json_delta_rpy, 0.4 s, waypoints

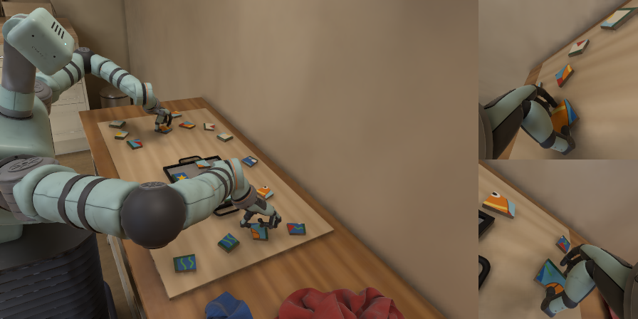R 589 -349 28, 0 0 -100, 89 -46 0, 29, tips 13 10 91, 13 68 92, 5 36 62. L 538 276 20, 0 0 -100, -80 -60 0, 25, tips 13 -13 91, 13 -64 92, 6 -37 56. Base. Camera 194 -817 627, 46 70 -54, 86 -49 10

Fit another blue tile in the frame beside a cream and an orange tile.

{"right": {"position": {"x": -0.1, "y": -0.1, "z": 0.1}, "grip": 0.37, "thumb": {"thumb_x": -0.8, "thumb_y": -0.4, "thumb_z": -0.1}, "index": {"index_x": -0.4, "index_y": 0.1, "index_z": 0.0}, "middle": {"middle_x": -0.3, "middle_y": 0.1, "middle_z": 0.0}}, "left": {"position": {"x": 0.0, "y": -3.5, "z": 11.3}, "rotation": {"roll": 0.0, "pitch": 0.1, "yaw": -1.3}, "grip": 0.13, "thumb": {"thumb_x": 0.1, "thumb_y": -6.1, "thumb_z": -1.2}, "index": {"index_x": 0.9, "index_y": 6.5, "index_z": -1.6}, "middle": {"middle_x": 0.0, "middle_y": 0.0, "middle_z": -1.7}}}
